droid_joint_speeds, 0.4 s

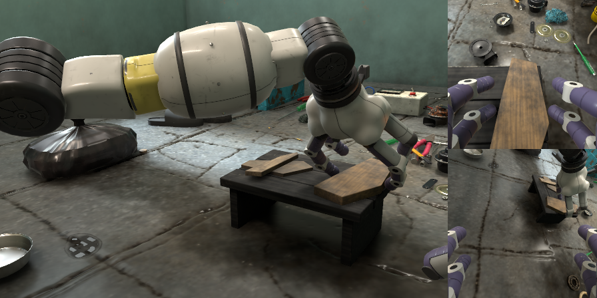R joints 46 61 -8 107 104 -74 16, 775 -432 318, 28 73 -63, 94 -6 34, 202, tips 29 -117 235, 29 116 235, -29 116 235, -29 -116 235. L joints 89 -16 -47 43 5 -71 140, 1136 -102 173, 62 4 -78, 7 -100 0, 105, tips 29 67 234, 29 -64 235, -29 -64 235, -29 64 234. Torso joints 11. Camera 298 -493 520, 68 66 -32, 69 -73 -5

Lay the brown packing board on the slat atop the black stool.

[0.00, 0.00, 0.00, 0.00, 0.00, 0.00, 0.00, 0.00, 0.000, 0.000, 0.000, 0.000, 0.000, 0.000, 0.000, 0.000, 0.000, 0.000, 0.000, 0.000, 0.00, 0.00, 0.00, 0.00, 0.00, 0.00, 0.00, 0.47, 0.000, 0.009, 0.001, 0.000, -0.021, -0.001, 0.000, -0.021, -0.001, 0.000, 0.018, -0.001, 0.000]
